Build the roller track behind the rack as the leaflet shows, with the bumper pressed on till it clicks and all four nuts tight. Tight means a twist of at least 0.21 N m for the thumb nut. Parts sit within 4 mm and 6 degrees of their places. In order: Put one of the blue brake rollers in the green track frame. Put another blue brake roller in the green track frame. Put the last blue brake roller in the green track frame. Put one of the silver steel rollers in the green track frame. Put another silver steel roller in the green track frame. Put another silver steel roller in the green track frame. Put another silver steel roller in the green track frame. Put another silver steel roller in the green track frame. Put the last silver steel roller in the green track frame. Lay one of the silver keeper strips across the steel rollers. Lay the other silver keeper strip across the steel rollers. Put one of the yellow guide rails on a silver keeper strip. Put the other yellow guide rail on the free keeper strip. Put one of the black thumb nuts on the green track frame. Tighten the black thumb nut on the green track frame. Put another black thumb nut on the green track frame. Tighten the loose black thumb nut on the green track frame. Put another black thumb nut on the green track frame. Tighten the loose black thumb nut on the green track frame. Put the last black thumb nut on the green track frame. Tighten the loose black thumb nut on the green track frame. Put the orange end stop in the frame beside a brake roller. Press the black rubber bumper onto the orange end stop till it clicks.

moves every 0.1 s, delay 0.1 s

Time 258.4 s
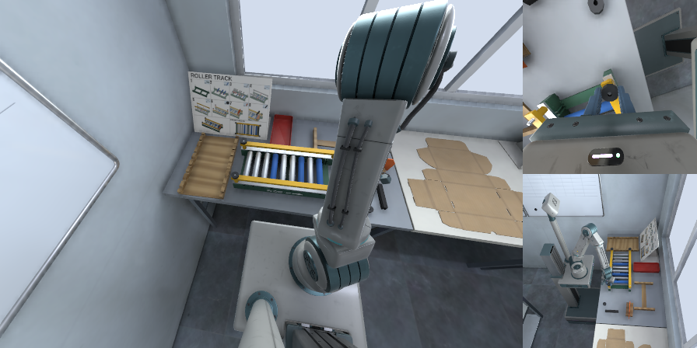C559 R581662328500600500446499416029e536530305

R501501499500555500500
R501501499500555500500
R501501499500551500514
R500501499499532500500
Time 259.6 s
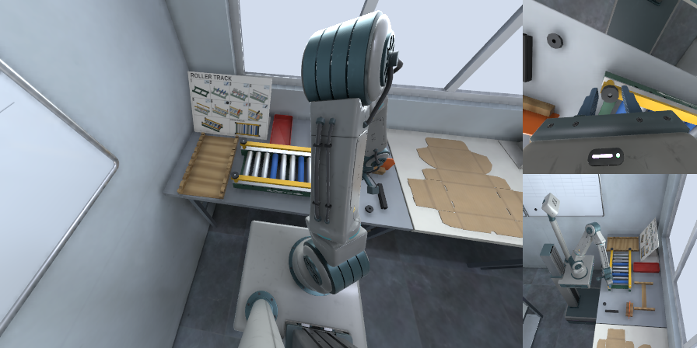C559 R581662328500600499408500460043e530534310

R501499500500445500500
R500500500500445500500
R500500500500445500500
R500500500500445500500
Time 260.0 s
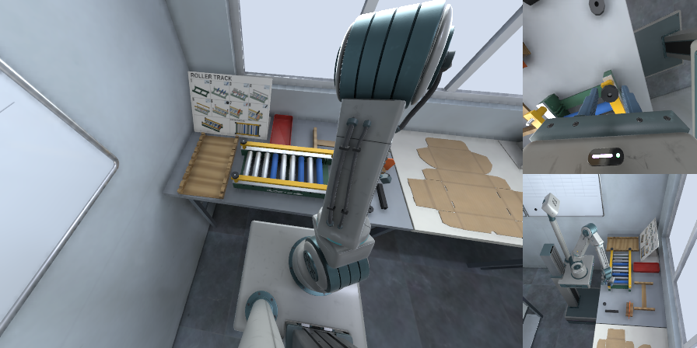C559 R581662328500600499465499406043e538530304

R500500500500445500500
R500499500499445500500
R500499500499445500500
R500500500500445500500
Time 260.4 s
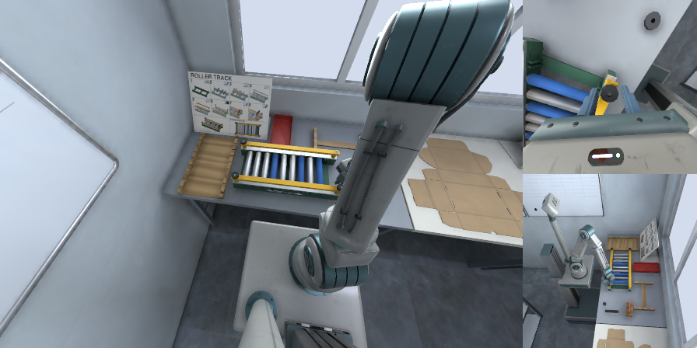C559 R581662328500600499543499410043e545527300

R500500500500445500500
R500500500500445500500
R500500501500445500500
R500500500500446500500e508499496
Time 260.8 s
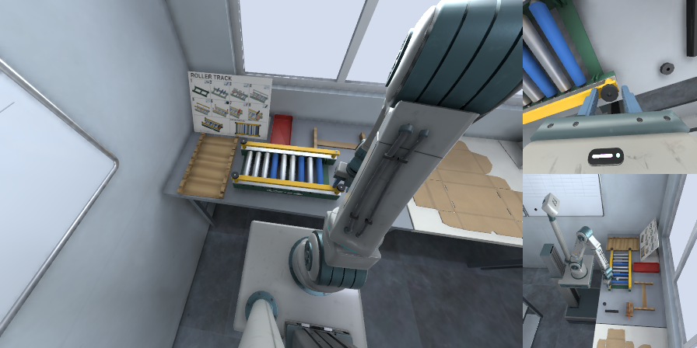C559 R581662328500600499595500468043e550526297

R500500500499446500500
R500500500499445500500
R501500500500445500500
R501500499500445500500
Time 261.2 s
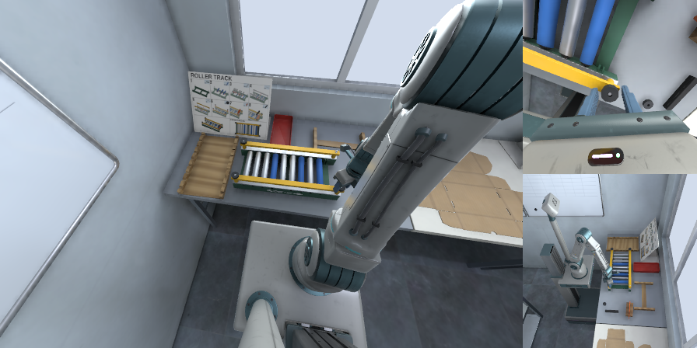C559 R581662328500600499593500536043e554526295

R500500499500445500500
R499500500500445500500
R500500500500445500500
R500499500500445500500
